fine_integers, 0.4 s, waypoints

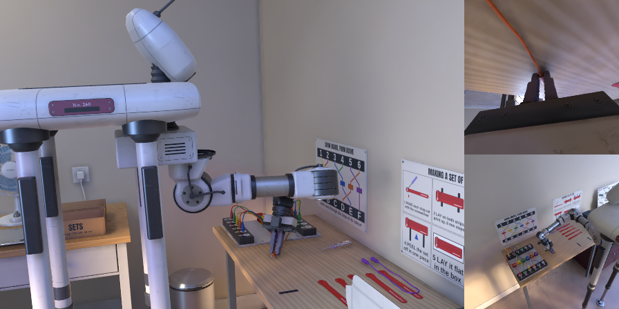R 546 220 17, -32 -33 -89, 73 -69 0, 11. Base. Camera 47 -1252 608, 23 96 -16, 97 -24 -5
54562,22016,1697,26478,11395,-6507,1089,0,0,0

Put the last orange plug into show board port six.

57349,23815,8186,27798,10975,-4599,47,3,5,2
